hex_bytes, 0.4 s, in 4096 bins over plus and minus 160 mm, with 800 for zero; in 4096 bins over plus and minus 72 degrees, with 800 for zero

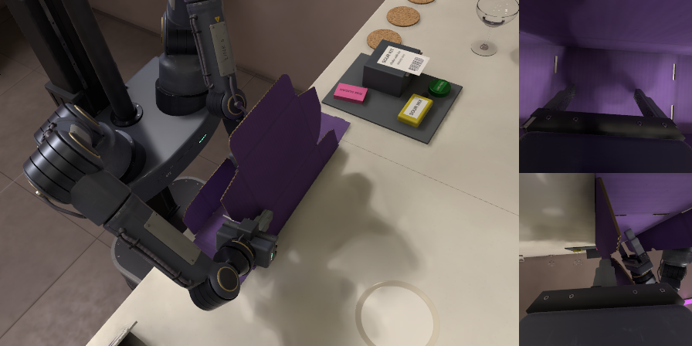R -69 850 534, 37 39 84, -91 0 40, 0. L -62 922 690, 36 90 -24, -56 0 -83, 110. Base. Camera 940, -8 79 61, 100 10 0

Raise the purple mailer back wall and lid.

95559B6508708EB845FFF800800800800800800000800800800
